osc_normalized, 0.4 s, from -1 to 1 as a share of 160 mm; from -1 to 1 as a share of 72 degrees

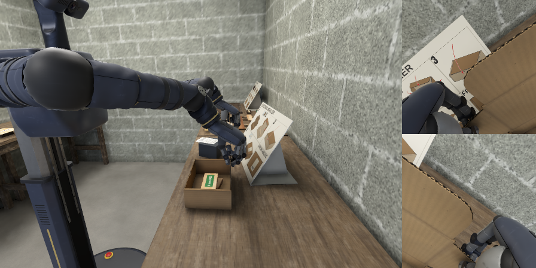R 615 -127 197, -2 5 -100, 100 -4 -2, 0, tips 15 39 124, 24 51 126, 6 52 125, -10 40 62, -21 40 56. L 623 175 198, -2 -5 -100, -100 1 1, 0, tips 15 -40 124, 23 -53 125, 7 -53 125, -10 -40 61, -21 -40 55. Base. Camera 591 -717 475, -10 95 -31, 99 9 -4

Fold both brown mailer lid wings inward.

[-0.043, 0.006, 0.001, -0.003, 0.007, -0.153, 1.00, 0.001, 0.007, 0.000, 0.000, 0.000, 0.000, 0.000, 0.000, 0.000, 0.001, 0.003, -0.019, -0.005, 0.003, -0.015, -0.041, -0.003, -0.002, -0.001, 0.008, 0.150, 1.00, 0.000, 0.000, 0.000, 0.000, 0.000, 0.000, 0.000, 0.000, 0.000, 0.001, -0.007, -0.013, -0.003, 0.000, -0.015, 0.000, 0.000, 0.000]
